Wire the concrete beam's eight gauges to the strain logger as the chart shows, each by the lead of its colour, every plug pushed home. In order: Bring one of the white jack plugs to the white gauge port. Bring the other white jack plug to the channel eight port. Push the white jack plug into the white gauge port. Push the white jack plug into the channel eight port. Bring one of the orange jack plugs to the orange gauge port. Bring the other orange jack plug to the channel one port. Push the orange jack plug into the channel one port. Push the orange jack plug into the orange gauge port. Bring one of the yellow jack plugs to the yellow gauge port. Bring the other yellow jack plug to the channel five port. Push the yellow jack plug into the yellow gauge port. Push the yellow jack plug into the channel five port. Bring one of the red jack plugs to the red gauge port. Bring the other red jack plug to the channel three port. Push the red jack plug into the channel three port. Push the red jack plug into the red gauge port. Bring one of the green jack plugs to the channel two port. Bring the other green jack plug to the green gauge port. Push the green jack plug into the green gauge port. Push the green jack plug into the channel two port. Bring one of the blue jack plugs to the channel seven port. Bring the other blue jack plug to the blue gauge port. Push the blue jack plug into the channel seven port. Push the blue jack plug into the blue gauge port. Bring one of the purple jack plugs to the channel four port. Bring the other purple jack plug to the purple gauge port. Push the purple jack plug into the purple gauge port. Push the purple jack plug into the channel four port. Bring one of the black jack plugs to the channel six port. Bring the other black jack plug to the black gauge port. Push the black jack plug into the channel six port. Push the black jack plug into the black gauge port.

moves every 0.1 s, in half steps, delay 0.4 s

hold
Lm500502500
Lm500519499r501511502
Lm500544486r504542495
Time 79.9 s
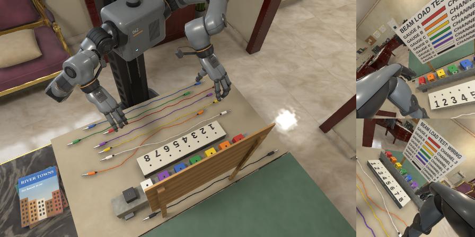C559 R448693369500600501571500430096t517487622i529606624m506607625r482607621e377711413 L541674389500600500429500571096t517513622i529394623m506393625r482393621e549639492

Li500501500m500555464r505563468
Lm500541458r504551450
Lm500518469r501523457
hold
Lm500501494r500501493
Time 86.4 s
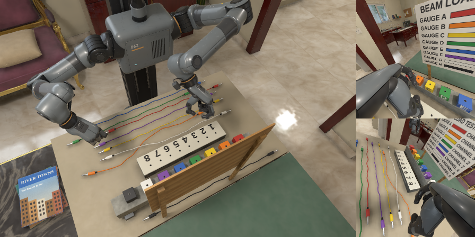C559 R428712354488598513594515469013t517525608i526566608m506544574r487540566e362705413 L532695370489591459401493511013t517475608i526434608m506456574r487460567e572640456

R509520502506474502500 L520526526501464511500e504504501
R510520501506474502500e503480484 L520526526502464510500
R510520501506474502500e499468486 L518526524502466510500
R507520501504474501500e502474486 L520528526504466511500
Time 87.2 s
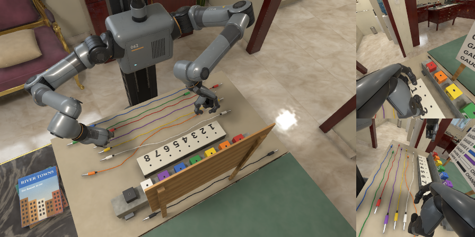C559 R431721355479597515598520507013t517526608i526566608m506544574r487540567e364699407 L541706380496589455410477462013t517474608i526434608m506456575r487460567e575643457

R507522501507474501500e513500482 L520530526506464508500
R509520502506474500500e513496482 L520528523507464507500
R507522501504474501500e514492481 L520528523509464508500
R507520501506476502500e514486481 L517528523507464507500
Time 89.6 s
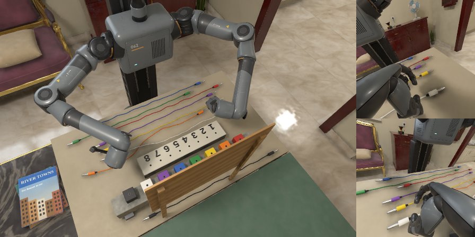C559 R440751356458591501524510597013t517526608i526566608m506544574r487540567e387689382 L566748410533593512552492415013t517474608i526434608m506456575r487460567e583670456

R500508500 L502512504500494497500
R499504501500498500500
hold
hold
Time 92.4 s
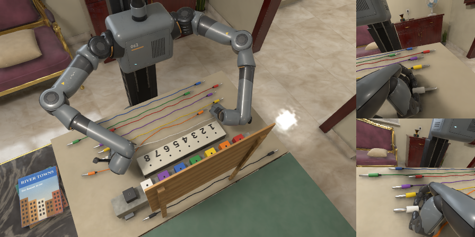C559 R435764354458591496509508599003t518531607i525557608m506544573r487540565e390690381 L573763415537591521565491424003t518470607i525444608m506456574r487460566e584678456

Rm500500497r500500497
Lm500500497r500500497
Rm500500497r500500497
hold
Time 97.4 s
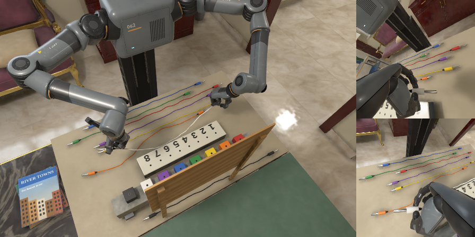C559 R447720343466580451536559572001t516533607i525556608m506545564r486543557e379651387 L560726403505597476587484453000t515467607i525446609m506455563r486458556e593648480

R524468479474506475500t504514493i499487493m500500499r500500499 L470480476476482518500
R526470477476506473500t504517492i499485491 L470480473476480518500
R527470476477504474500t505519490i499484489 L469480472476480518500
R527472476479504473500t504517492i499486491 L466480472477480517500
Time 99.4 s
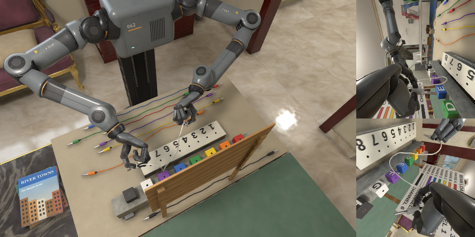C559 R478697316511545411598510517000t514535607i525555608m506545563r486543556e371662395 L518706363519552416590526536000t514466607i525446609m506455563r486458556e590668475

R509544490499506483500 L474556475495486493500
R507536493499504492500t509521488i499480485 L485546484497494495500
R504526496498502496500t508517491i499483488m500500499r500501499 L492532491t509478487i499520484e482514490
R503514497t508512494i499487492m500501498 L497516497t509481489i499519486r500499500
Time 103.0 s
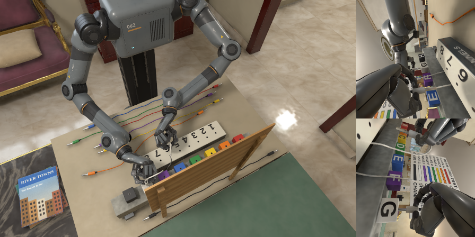C559 R484720310523535409590458506001t517533607i525555608m506546563r486544556e393716417 L504723348546541421578523558001t518468608i525445609m506455562r486457555e571687452

Rt506522488i498480486
Rt507524486i498478483
hold
Ri498478484
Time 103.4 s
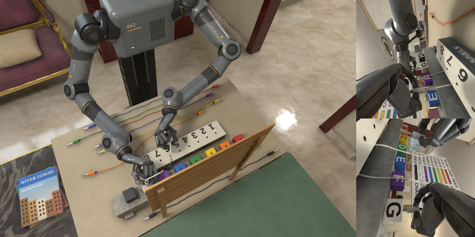C559 R484723310523535409590457506000t514534607i525555609m506545564r486543556e394717418 L504723348546541421578523558001t518468608i525445609m506455562r486457555e571687452

R499508499t506517491i499484489m500500502r500499502
R499506499t505505498i500497497m500499507r500499505
R500504500t504495501i501506500r500498509
R500502500t504494501i501508500m500500506r500499508 Lt503487494m500500501r500500501
R501496499500498503500t503494501i501507501m500500506
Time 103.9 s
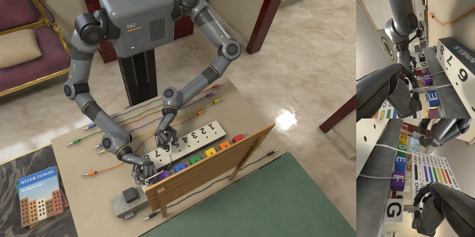C559 R484723310523535409590457506000t514535607i525555609m506545564r486543556e394717418 L504723348546541421578523558001t518468608i525445609m506455562r486457555e571687452

R503488497501496508500r500500502
R503482497502494513500t500499500i500501500
R501480499505492515500t500504500i500497500
R500480497505492515500t499506500i499495500
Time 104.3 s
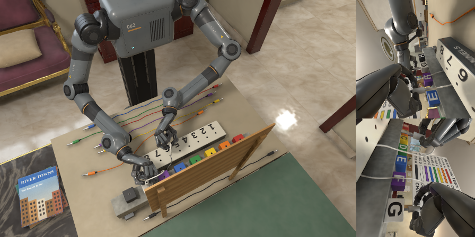C559 R484723310523536409590457506006t517530608i525562609m506544571r487540565e394717418 L504723348546541421578523558001t518468608i525445609m506455563r486457556e571687452

R500486497504494511500t499500500i499495500
R501492499502496507500i500495500
Ri499495500
Ri499495500
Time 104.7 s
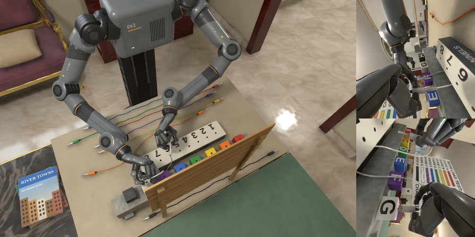C559 R484720309524540411594466510007t518530608i525563609m506544575r487540566e387709411 L505723348546541421578523558001t517468608i525445609m506455563r486457556e571687452

Ri499495500
Ri500495500
R500502500i500497499
R500506500t501505499i500498498m500500499
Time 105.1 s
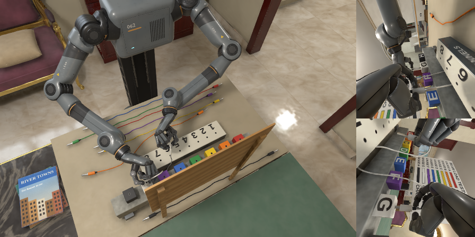C559 R484718309524542412595470512004t517529608i525555609m506543575r487540566e383702406 L505723348546541421578523558001t517468608i525445609m506455563r486457556e571687452

R499512501t501507498i500496497m500500497r500500497
R497516500t501508497i499495497
R499522499m500500497r500500497
R499528499t501506498i499494497m500500497r500500497
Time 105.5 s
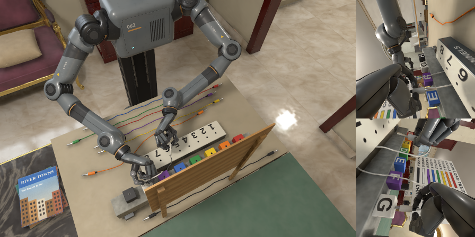C559 R484719309524542412595470512002t517529608i524552609m506543575r487540566e383702406 L505723348546541421578523558001t517468608i525445609m506455563r486457556e571687452

R499532499m500500497
R497536497m500500497r500500497
R496536499m500500497r500500497
R497524497
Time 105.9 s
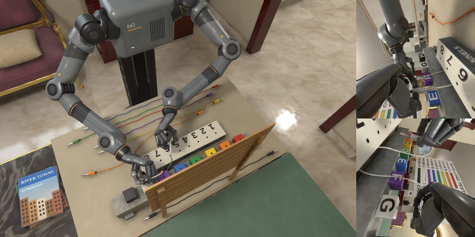C559 R485720309525541412595470512000t516534606i524551608m506544571r487541563e384703406 L505723348546541421578523558001t517468608i525445609m506455563r486457556e571687452

Rm500500497r500501497
hold
hold
R496516499t502508497i499491495m500501499r500501499 L497500495
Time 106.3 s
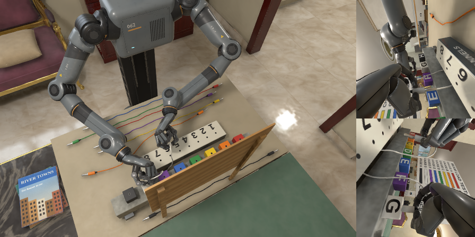C559 R485723309525541412595470512000t516534607i524551608m506544567r487541560e385705407 L505723348546541421578523558001t517468608i525445609m506455563r486457556e571687452

R496514499t504515493i499485490m500501500 L493498493500502500500
R497508497t505523487i498479483 L487496491500504500500
R497504500 L481496488500504500500
R497500500t504515492i499487489m500500502r500499502 L475496486500504500500
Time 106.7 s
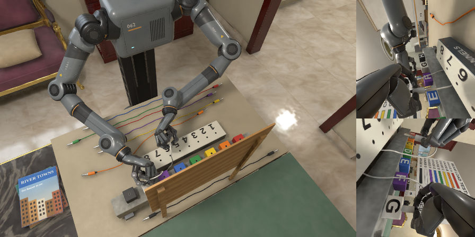C559 R484723309525541412595470512000t516534607i524551608m506544565r487542558e385705407 L504723348546541421578523558001t517468608i525445609m506455563r486457556e571687452

R497496500t502501500i500503497m500500506r500499505 L472496486500506500500
R498492506t502491501i502514500m500500506r500497507 L472496486500508500500
R497490513t501488503i501516501m500500506r500498507 L472498486500508500500
R489488522t500488502i501513502m500499505r500499505 L472500486500506500500e483496480
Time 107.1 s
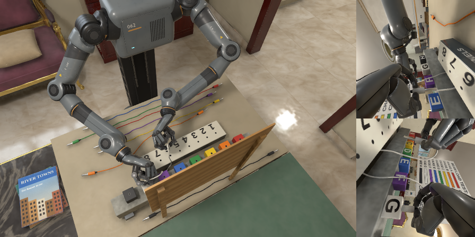C559 R484723309525542413595470512000t516536606i524551609m506545565r486543558e385704407 L500722345544541420580523555001t517468608i525445609m506455563r486457556e568687450

R479484527500498500500t500496500i500504501r500500502 L471502488500506500500
R461482529500496500500m500500503 L471504485500506500500
R445478529499496501500 L472506486500506500500
R428478524500494503500m500501500 L472510486500508500500
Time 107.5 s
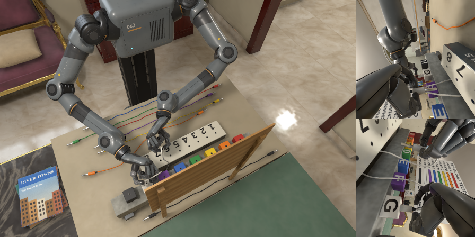C559 R483721311524542412595470512013t517526609i526567609m506544573r487540566e382703408 L494721342540541418583523551001t517468608i525445609m506455563r486457556e565687446

R416478516500492503500m500500499 L474512487500508500500
R410484508499492501500 L475514489500506500500
R409490500499492501500 L480518490501504501500
R418496496500492503500 L484520491501504501500
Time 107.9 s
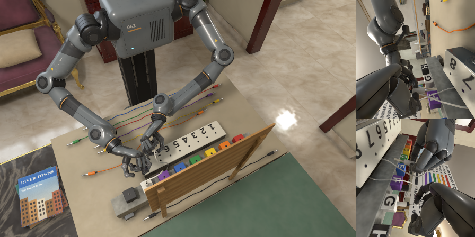C559 R471716317526542413595471515013t517526608i526567609m506544576r487540567e370696414 L488723339536541416585523547001t517468608i525445609m506455563r486457556e561688443

R432502496500494503500 L490518494
R452506497 L493514496500502500500e490502496
R467506498 L496510499e494500498
R484504500500500500500 Le497502500
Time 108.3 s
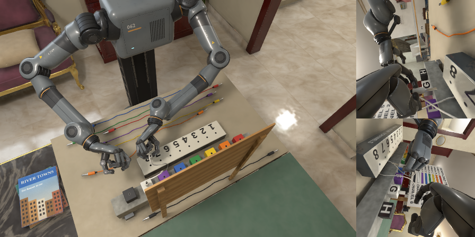C559 R452714318531542415594473521013t517526607i526567609m506544575r487540567e360684420 L483727336532541415587523544001t517468608i525445609m506455563r486457556e556690441

L501504501
Lt502488494i499510494
hold
L500500500499500501500
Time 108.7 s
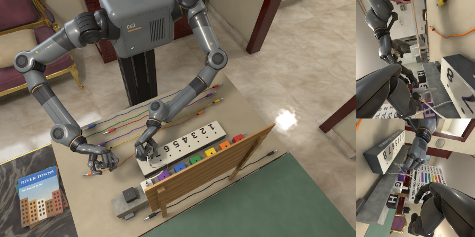C559 R444715318532542415594473522013t517526607i526567609m506544575r487540567e358681423 L482729336532541415587522543001t517468608i525445609m506455563r486457556e555690441

L500502500497500503500
L500508500495500503500
R500500500 L500514500492500506500
L501520501491500508500
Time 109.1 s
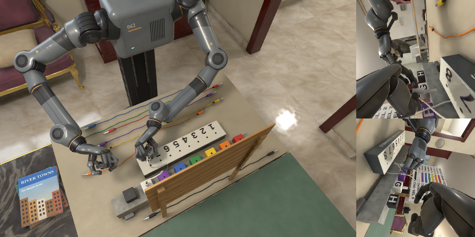C559 R444715318532542415594473522013t517526607i526567609m506544575r487540567e358681423 L482729336532541415587523543001t516468607i525445609m506455563r486457556e555691441

L501520501492500506500
L500514500493502505500
L500506500
hold
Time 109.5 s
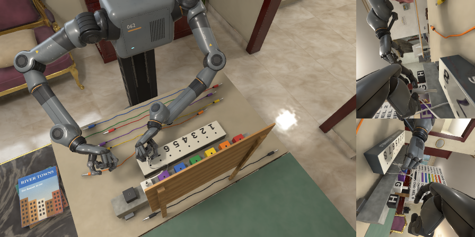C559 R444715318532542415594473522013t517526607i526567609m506544575r487540567e358681423 L482732336530538413586529542001t516468607i525445609m506455563r486457556e553695444

hold
hold
L500500500499500504500
L500502500499500507500
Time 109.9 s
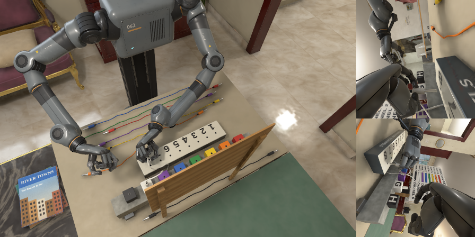C559 R444715318532542415594473522013t517526607i526567609m506544575r487540567e358681423 L482734336529536411586532541001t516468607i525445609m506455563r486457556e552697444

L499506501498500509500
L499508501498500509500
L500512500
L500516500
L500518500499500501500
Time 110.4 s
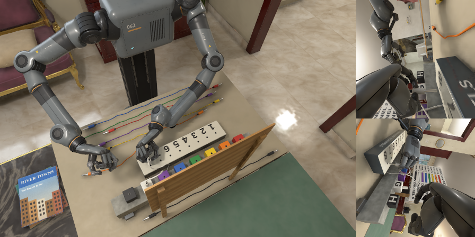C559 R444715318532542415594473522013t517526607i526567609m506544575r487540567e358681423 L482734336528536411585534540001t516468607i525445609m506455563r486457556e552697445

L500518500
L500518500t505488495
L501518501501500501500
L501518501t506486493i499513492
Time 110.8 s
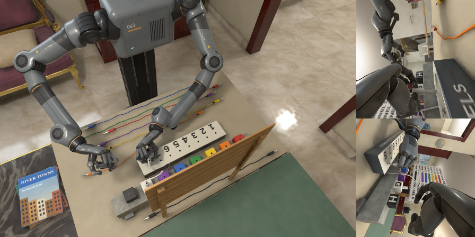C559 R444715318532542415594473522013t517526607i526567609m506544575r487540567e358681423 L482737336526536411583538540001t516467607i525445609m506455563r486457556e551699445

L500516500t506483491i499515490
Lt506481490i499517489
Lt507479488i499519486
Lt508477487i499520485
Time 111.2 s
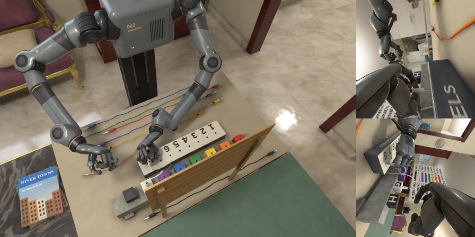C559 R444715318532542415594473522013t517526607i526567609m506544575r487540567e358681423 L482740336526536410583539540001t516467607i525445609m506455563r486457556e550699445

Lt508476486i499521484
L500508500500500500500t506482490i499517488
Lt502494497i499506496
Lt500501500i500500501
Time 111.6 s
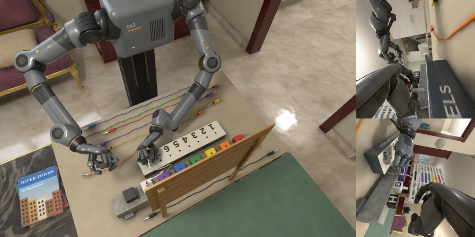C559 R444715318532542415594473522013t517526607i526567609m506544575r487540567e358681423 L482741336526536410583539540000t515467607i525445609m506455563r486457556e549700445

L501504501t500502500i500499500
L500500500501500499500t501502500i500498500
L501492499503502497500t501502500i500498499
L501484499507504495500t502505500i501494499m500501502r500501502
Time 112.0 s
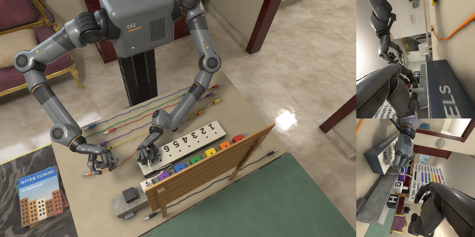C559 R444715318532542415594473522013t517526607i526567609m506544575r487540567e358681423 L482741335526536410583540540000t514466607i525445609m506455563r486457556e549700445

L503478497509506492500t502505501m500501505r500502505
L501478499511508491500t503496501i500503501m500501511r500503510
L501484499507506493500t502496501i500504501
L501492499504502496500t501495500i500505500
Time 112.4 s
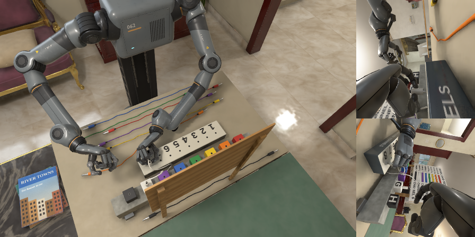C559 R444715318532542415594473522013t517526607i526567609m506544575r487540567e358681423 L482741335526537411584538540005t514470607i525442609m506455563r486457556e551699445

Lt500496499i499506499
hold
Lt500497500i500505500
Lt500496500i500499500
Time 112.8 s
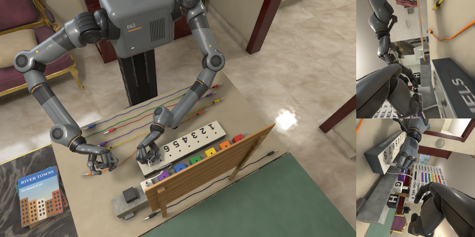C559 R444715318532542415594473522013t517526607i526567609m506544575r487540567e358681423 L482737335524541412587530538003t517469608i525443609m506456574r487460566e553696444

L500504500t501499499i500502499
L500508500t501496498i500505497m500500498r500500498e498498496
L500514500t501495498i500507497m500500497r500500497
L503522500t501495498i500507497m500500497
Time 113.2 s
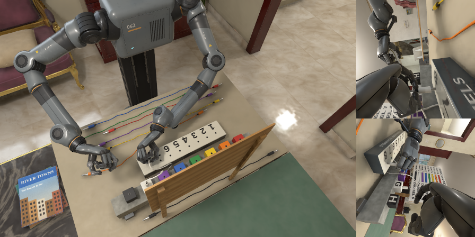C559 R444715318532542415594473522013t517526607i526567609m506544575r487540567e358681423 L482737335524542413587530539000t517466608i524447609m506456575r487460567e553696444

L503528500i499507496m500500497r500500497
L501532501t502495498m500500497r500500497
L503534500m500500497r500500497
L501526499m500500497r500500497
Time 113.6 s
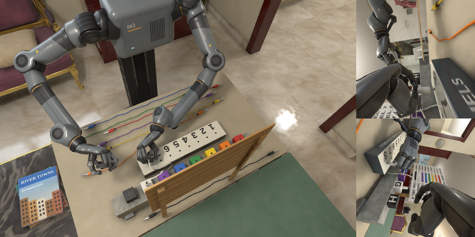C559 R444715318532542415594473522013t517526607i526567609m506544575r487540567e358681423 L482738335524541412587530538000t516464607i524447609m506456572r487460564e553696444

L501520501
R500500497 Lm500500497r500499497
hold
Lm500500497
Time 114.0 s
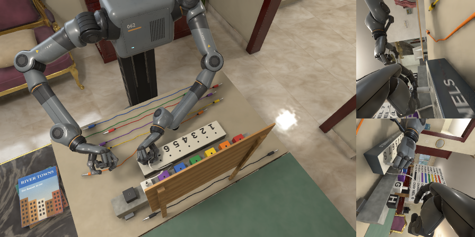C559 R444715318532542415594473522013t517526607i526567609m506544575r487540567e358681423 L482741335524541412587530538000t516464606i524447609m506456569r487460561e551697444

R500502497500498500500 L501518501m500499498r500499499
R496504502500496503500 L501516501
R490508505502494504500 L501512501
R486510509502492507500 L501508501
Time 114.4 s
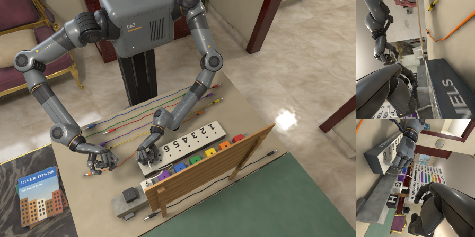C559 R444715318532542415594473522013t517526607i526567609m506544575r487540567e358681423 L482741335524541412587531538000t515464606i524447609m506456565r487459558e551697444

R481514512501488511500 L501504501r500499500
R481516512502484515500 L501500501t502499500i500502498m500501502r500500502
R482518514504480517500 L500496503t502506502i501493499m500500506r500501505
R484518512505480518500 L499494510t501510501i501487499m500502508r500502509
